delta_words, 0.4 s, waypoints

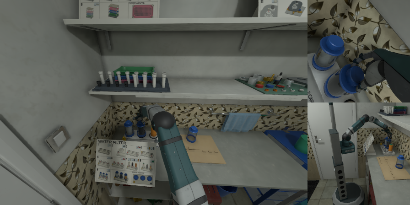R -123 644 736, 0 100 0, -34 0 94, 18, tips -8 23 124, 37 68 125, 7 45 70. Base. Camera 847, 0 50 86, 100 0 0

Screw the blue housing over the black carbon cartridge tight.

R right 0 tipaway 0 close 16t511507501i493493499m500500500 B500500500
